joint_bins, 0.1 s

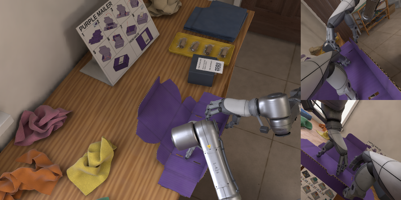R joints 39 24 -46 121 0 -92 57, 633 -59 850, 35 4 -94, 93 8 35, 64, tips 12 8 134, 25 89 135, 6 89 135, -11 89 131. L joints 55 25 -33 84 79 -83 -40, 682 35 796, 2 -3 -100, 2 100 -3, 104, tips 9 10 133, 24 -112 135, 6 -113 135, -12 -113 132. Torso joints 585. Base. Camera 558 685 1832, 28 -58 -77, -90 -43 -1

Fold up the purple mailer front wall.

131 126 130 120 131 126 130 121 128 129 128 128 128 128 128 128 128 128 128 128 128 128 128 128 128 128 128 255 128 128 128 128 128 128 128 128 128 128 128 128 128 128 128 128
